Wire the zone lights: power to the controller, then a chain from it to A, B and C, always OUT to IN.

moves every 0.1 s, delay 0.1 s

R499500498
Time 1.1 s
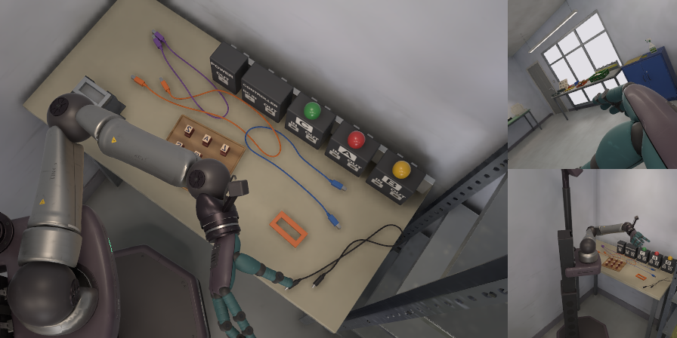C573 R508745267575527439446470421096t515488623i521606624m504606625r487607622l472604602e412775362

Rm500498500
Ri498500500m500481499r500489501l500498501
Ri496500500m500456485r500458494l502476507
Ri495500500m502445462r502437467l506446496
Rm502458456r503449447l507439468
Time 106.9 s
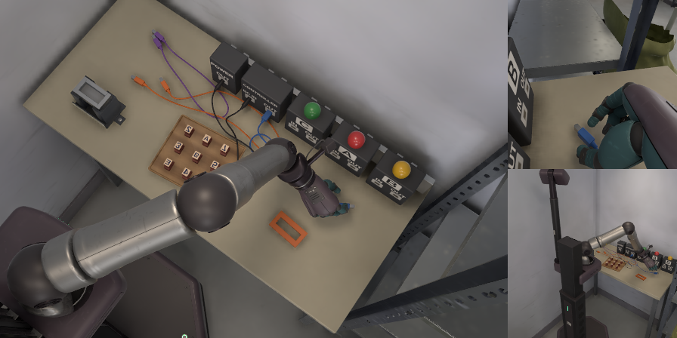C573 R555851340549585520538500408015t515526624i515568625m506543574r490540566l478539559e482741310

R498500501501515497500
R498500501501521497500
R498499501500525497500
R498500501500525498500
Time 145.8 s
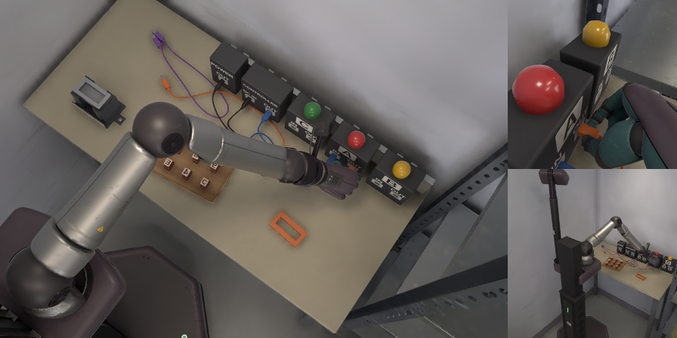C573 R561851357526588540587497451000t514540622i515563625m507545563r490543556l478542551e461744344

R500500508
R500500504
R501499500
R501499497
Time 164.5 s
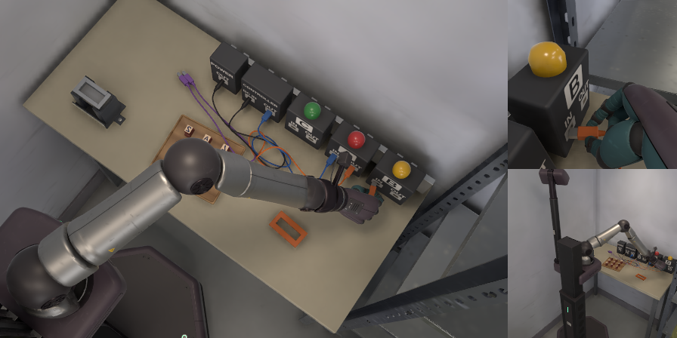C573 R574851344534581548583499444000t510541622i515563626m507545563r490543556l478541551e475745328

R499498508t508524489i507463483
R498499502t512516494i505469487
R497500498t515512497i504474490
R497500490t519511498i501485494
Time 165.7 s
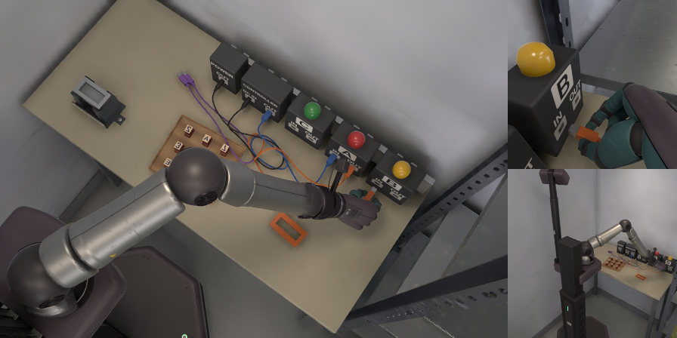C573 R572851340533581549583499444003t516534624i515560626m507545565r490542558l479541552e477742322

R499499499m500500502
hold
hold
R499499501498501501500
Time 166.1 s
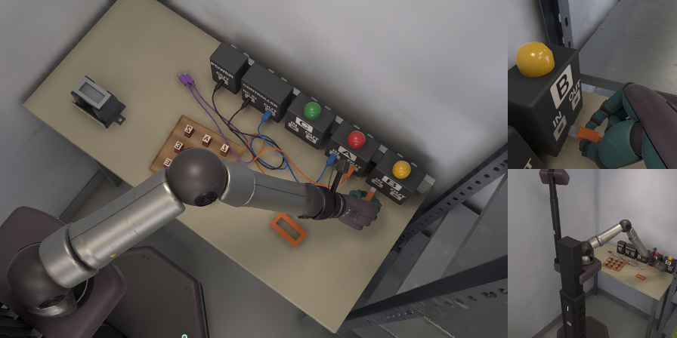C573 R572851340533581549583499444003t515534624i516560626m507544566r490542559l479541553e477742322

R500499503495502502500
R502499506493502503500t499505499r500499501l500500501
R504497509491503504500
R504496510
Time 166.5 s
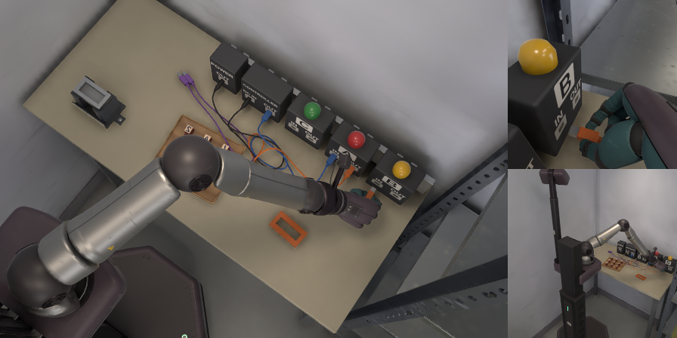C573 R573851341532584544582498443003t514534624i516560626m507545567r490542559l478540554e474744328

R503496510
R502496507498501500500
R502498503
hold
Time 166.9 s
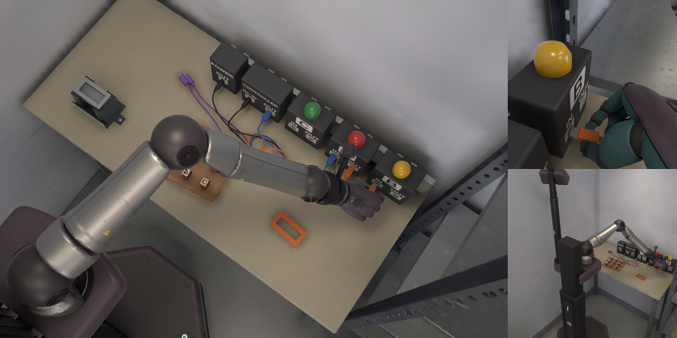C573 R574851344531587539581497442003t513534624i516560626m507545567r490541560l478540554e468750340

hold
hold
hold
R499499499
R498499498500501501500
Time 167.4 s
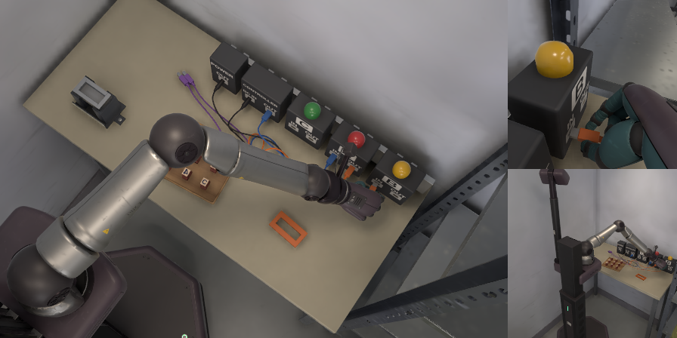C573 R574851344531587539581497441003t512534624i516560626m507545567r490541560l478540554e467751341

R498499497501503503500
R498499497502506504500
R499499498503507505500
R499499500503508505500
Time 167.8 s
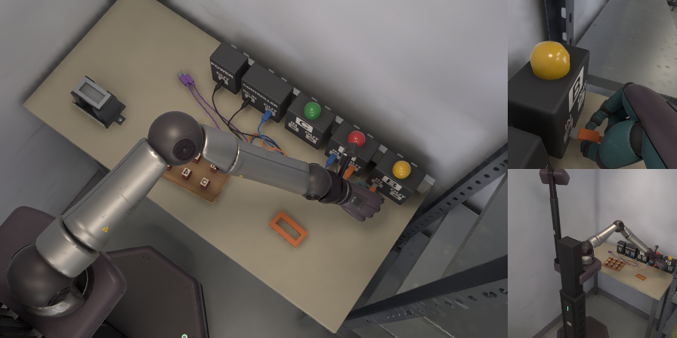C573 R574851343530587539579500438003t512534624i516560626m507545567r490541560l478540554e466752343

R501499501503506504500
R501499503
R502499502
R501499501
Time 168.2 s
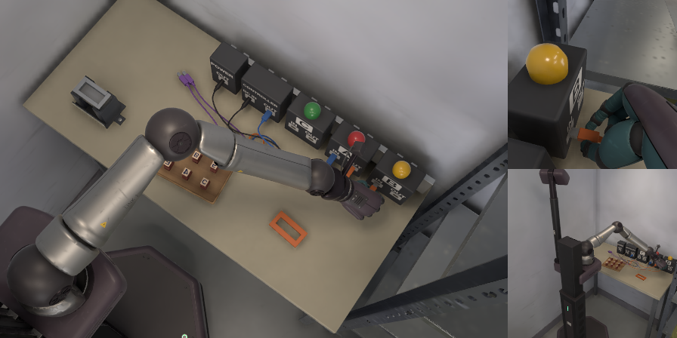C573 R575851344529587539575505434003t513534624i516560626m507545567r490541560l478540554e464756346

R501499501
hold
hold
Rt502507498
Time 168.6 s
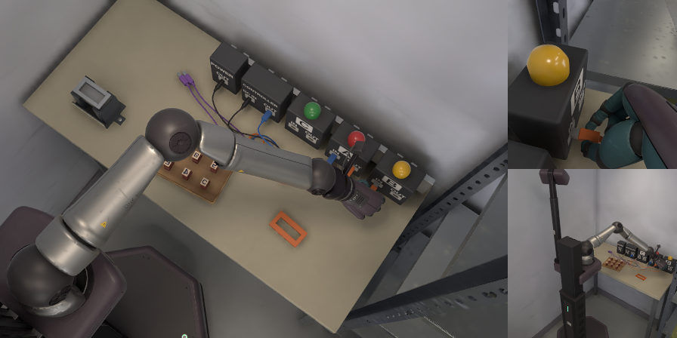C573 R575851344529587539575505434003t512534624i516560626m507545567r490541560l478540554e464756346

Rt502508497i501493498r500501499l501500499
Rt501510497i501492498m500500499r500501498
Rt503519493i503484495r500500499
R499499502t505531486i506471487
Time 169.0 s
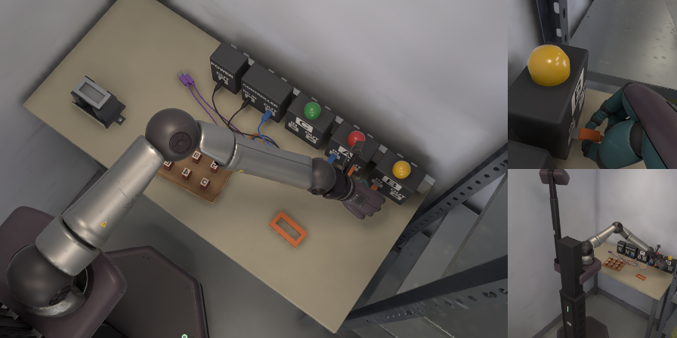C573 R575851344529587539575505434002t512535623i515560626m507545566r490542558l479540553e464757346

R499499503t505531485i506469485m500500498r500501499l500501499
R499499506t506531485i506467484r500501498
R500499507t507534482i508463480m500500498l500501499
R500500509t508537479i508459476l500501499
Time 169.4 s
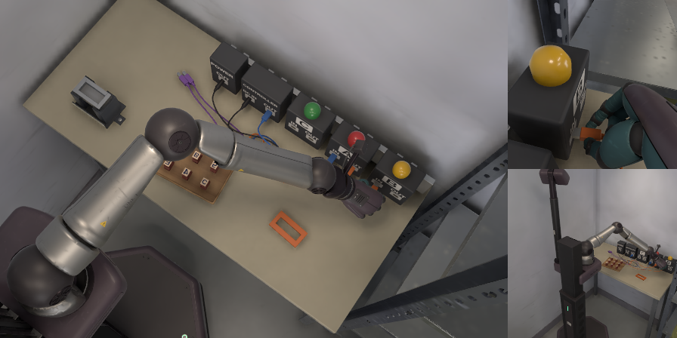C573 R575851345529587539574505433000t510538622i515561626m507545564r490543557l478541552e464757346

R500500510t509538477i509458474
R499500511t510537478i509457474r500501499
Rt511533480i509455472
hold
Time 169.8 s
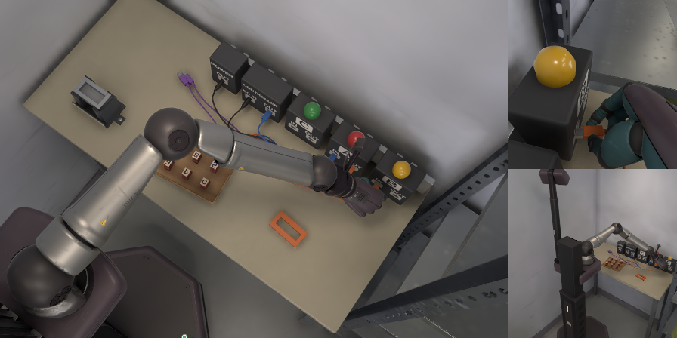C573 R576851346529588539574505433000t507544620i516564627m507545563r490543556l478542551e463759347

Rt512530483i509452472m500501499
hold
hold
R498500508
R497501509
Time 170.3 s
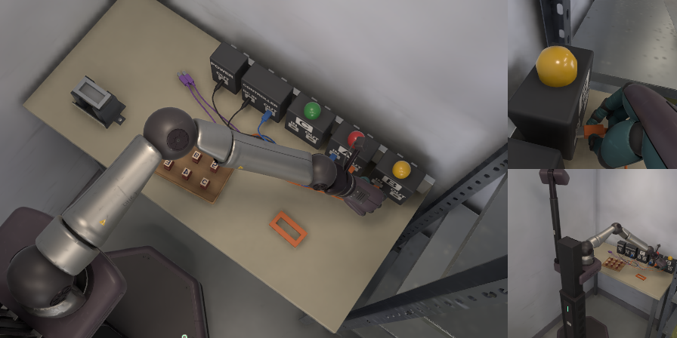C573 R576851346529588538574505433000t507544620i516565626m507546563r490543556l478542551e463759348

R495501511
R494501512t513528484i510451472
R495502514
R496502515t513526485i510449471
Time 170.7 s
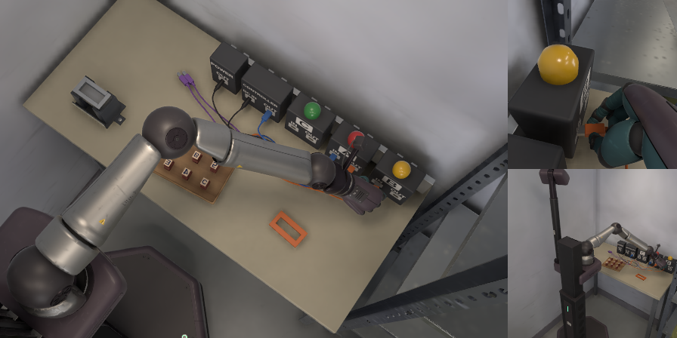C573 R575851347530588538574505433000t508546619i515567626m507546563r490543556l478542551e462760349

R497502517
R497501518t512526484i510449472
R498502519
R498502518
